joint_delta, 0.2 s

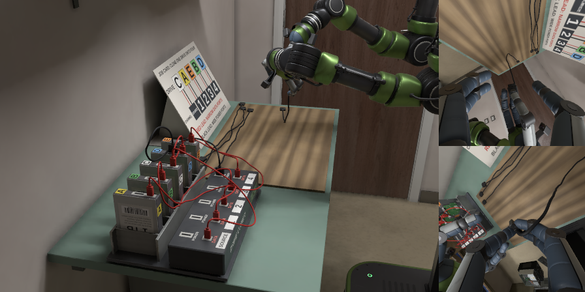R joints -25 -1 122 27 -64 150, 486 41 265, 27 27 -92, -52 -77 -38, 3, tips 0 -1 142, 12 12 143, -12 25 147. L joints 10 -4 112 69 -69 153, 503 96 257, 8 -75 -66, 83 -32 46, 69, tips 0 44 146, 12 -42 147, -12 -43 147. Torso joints 785. Base. Camera 319 1462 690, 24 -87 -43, -97 -26 -2

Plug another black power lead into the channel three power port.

R500500500500500500497t500522485i500470483m500500500 L503501498501497499501t500500500i500499500m500500500 B500500500
